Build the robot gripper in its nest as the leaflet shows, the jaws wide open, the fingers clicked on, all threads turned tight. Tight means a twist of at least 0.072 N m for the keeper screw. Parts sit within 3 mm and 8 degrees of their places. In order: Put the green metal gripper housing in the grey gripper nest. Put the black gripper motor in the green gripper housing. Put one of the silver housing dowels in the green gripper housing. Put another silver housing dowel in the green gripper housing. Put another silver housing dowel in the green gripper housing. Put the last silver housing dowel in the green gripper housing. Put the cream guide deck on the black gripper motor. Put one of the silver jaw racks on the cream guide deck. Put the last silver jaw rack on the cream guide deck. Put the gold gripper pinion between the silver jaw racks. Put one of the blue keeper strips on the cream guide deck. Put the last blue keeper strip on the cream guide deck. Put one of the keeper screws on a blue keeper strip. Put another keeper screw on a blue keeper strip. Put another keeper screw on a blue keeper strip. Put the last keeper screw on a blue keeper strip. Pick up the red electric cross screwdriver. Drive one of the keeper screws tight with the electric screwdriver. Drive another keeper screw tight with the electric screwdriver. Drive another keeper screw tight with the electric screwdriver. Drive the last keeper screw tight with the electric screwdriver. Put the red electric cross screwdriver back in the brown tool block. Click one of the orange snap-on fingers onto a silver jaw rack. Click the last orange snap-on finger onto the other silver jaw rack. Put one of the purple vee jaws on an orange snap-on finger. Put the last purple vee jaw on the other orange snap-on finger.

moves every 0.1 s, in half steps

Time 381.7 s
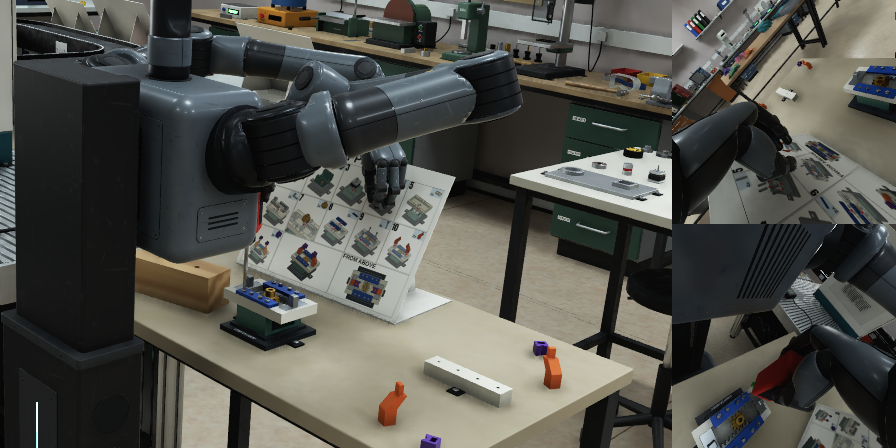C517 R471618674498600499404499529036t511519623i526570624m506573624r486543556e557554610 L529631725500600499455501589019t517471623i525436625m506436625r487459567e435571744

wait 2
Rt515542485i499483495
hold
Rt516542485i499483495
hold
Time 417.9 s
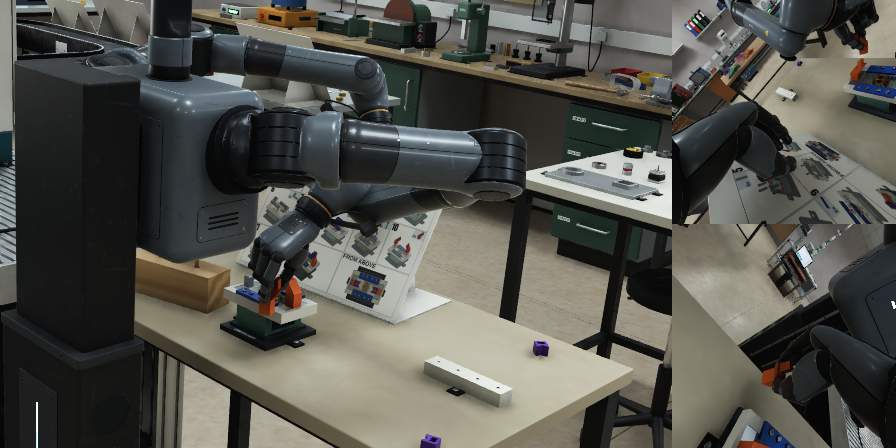C517 R483651648472596507437487424005t518531623i525561624m506545563r486543557e562580602 L529631725500600499455501589019t517471623i525436625m506436625r487459567e435570744

R461478599500536502500
R467478599500534502500
R474480600502534502500
R478482600502532502500
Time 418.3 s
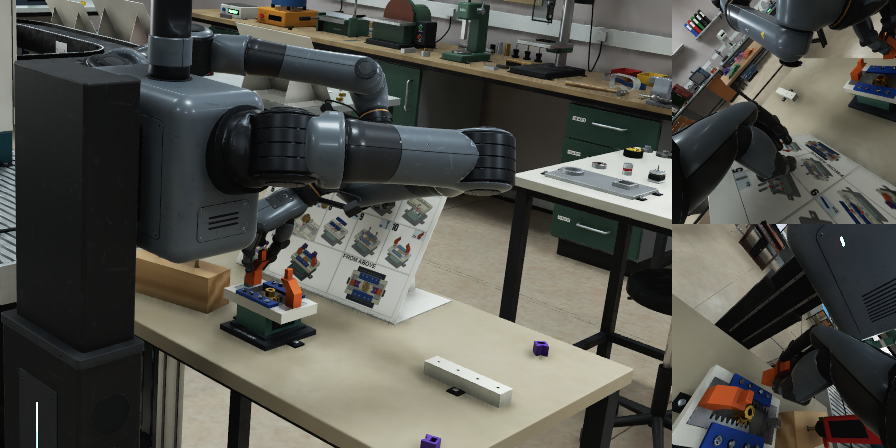C517 R476646669474596513420486442005t518531623i525561624m506545563r486543557e561583615 L529631725500600499455501589019t517471623i525436625m506436625r487459567e435570744

R483486595502530500500
R489490583502526500500
R494506554502516502500
R499520527502508502500
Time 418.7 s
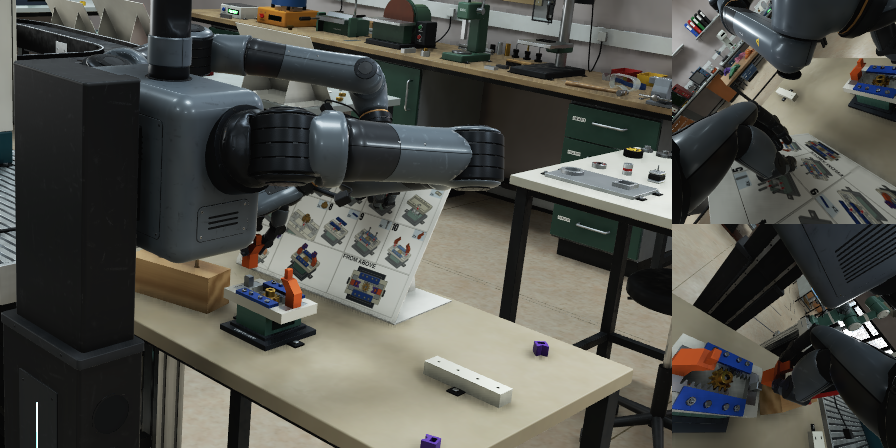C517 R473646684476596517412486454005t518531623i525561624m506545563r486543557e558584624 L529631725500600499455501589019t517471623i525436625m506436625r487459567e435570744

R501524508
R502520502
Rt504523491
hold
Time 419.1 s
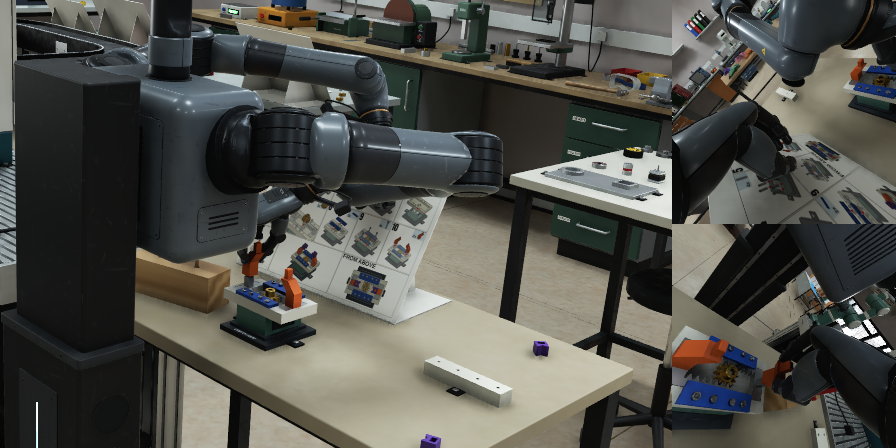C517 R474649684476595518412486455005t517531623i525561624m506545563r486543557e558586625 L529631725500600499455501589019t517471623i525436625m506436625r487459567e435570744

hold
R500500500
hold
R500502502502498500500
R498502502502496500500
